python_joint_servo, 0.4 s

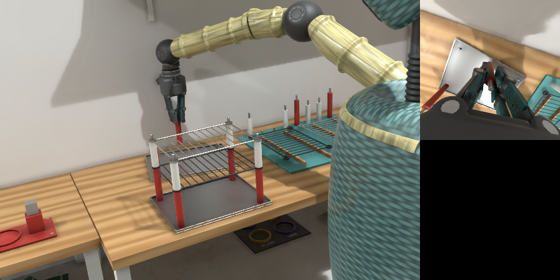R joints 121 0 34 54 -31 -76 38, 954 0 141, -1 -1 -100, -18 -98 2, 15. Torso joints 531. Base. Camera -422 780 651, 78 -52 -36, -58 -81 -8
arm.servo_j([2.109, 0.002, 0.600, 0.935, -0.535, -1.321, 0.668])
arm.gripper.move(0.015)
torso.move(0.531)
base.move(0.000, 0.000, 0.000)

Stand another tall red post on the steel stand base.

arm.servo_j([1.966, -0.163, 0.599, 0.588, -0.500, -1.455, 0.641])
arm.gripper.move(0.000)
